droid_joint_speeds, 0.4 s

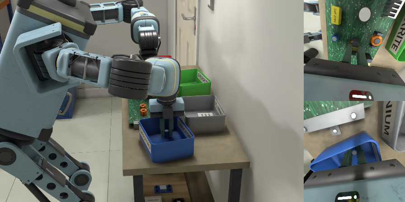R joints 131 61 -122 126 -96 71 -18, 399 -285 2, 0 -1 -100, 99 -13 0, 15. L joints 119 14 -99 109 89 -81 -4, 402 -1 39, 0 0 -100, 99 -15 0, 15. Torso joints 398. Base. Camera 129 -1362 660, 18 88 -44, 98 -21 -2

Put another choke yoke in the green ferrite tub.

[0.02, 0.01, 0.01, 0.01, 0.02, 0.02, -0.01, 0.73, 0.03, 0.00, 0.04, 0.00, 0.05, -0.04, -0.01, 1.00, 0.000, 0.000, 0.000, 0.000]
